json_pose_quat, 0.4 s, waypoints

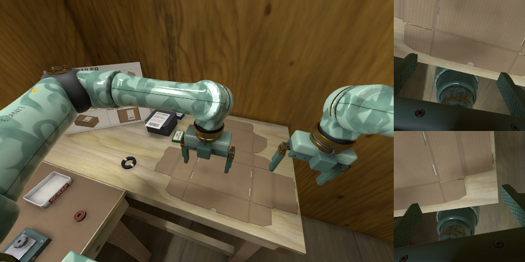R 426 -165 183, 1 7 -100, -2 -100 -7, 110. L 404 73 164, 0 0 -100, -1 -100 0, 110. Base. Head 16 42. Camera 132 23 544, 71 20 -68, 28 -96 0
{"right": {"position": [0.426, -0.165, 0.183], "rotation": [0.036, -0.999, 0.010, -0.006], "gripper": 0.110}, "left": {"position": [0.404, 0.073, 0.164], "rotation": [0.001, -1.000, 0.004, 0.000], "gripper": 0.110}, "base": [0.000, 0.000, 0.000], "head": [0.280, 0.741]}

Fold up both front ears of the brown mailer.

{"right": {"position": [0.426, -0.165, 0.153], "rotation": [0.038, -0.999, 0.011, -0.006]}, "left": {"position": [0.404, 0.072, 0.165], "rotation": [0.000, -1.000, 0.000, 0.000]}, "base": [0.000, 0.000, -0.001]}
